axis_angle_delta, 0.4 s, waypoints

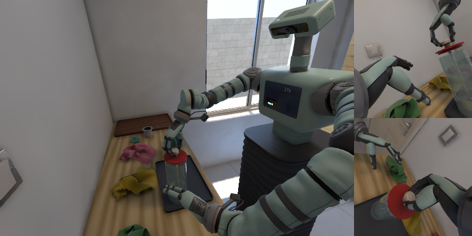R 596 63 241, 0 1 -100, 90 43 0, 22, tips 12 21 105, 18 56 105, 3 56 105. L 624 207 170, 32 -74 -59, -68 25 -68, 81, tips 13 10 103, 17 -89 104, 3 -90 106. Base. Camera 690 562 592, -20 -90 -39, -97 24 -6

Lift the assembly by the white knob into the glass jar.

right position: 0.0 0.0 -0.2; rotation: 0.16 -0.92 -0.37 0.5; gripper: 0.8; thumb: 0.1 1.5 -0.4; index: -0.1 -0.9 -0.3; middle: 0.0 -0.5 -0.1
left position: 0.0 0.0 -0.1; thumb: -0.1 0.0 0.0; index: 0.0 0.0 0.0; middle: 0.0 0.0 0.0
base: 0.0 0.0 0.0
